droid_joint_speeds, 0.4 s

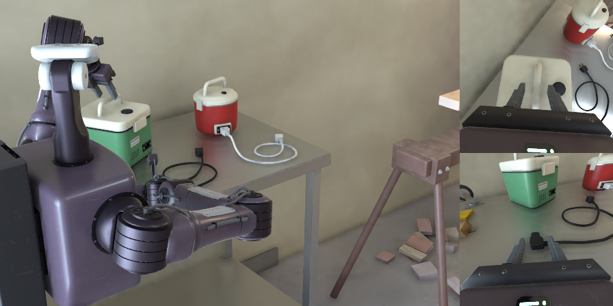R joints 77 -6 -101 86 -8 -21 -95, 404 368 36, 25 89 -38, 96 -27 0, 46. L joints 153 20 118 81 38 33 1, 472 683 220, 47 25 -85, 48 -88 1, 46. Torso joints 618. Camera -458 -1214 929, 54 74 -40, 80 -60 -2

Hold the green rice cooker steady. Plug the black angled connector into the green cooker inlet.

[-0.05, -0.18, -0.02, -0.28, 0.02, 0.09, -0.02, 0.58, -0.12, 0.09, 0.07, -0.09, -0.03, -0.06, 0.01, 0.58, 0.000]
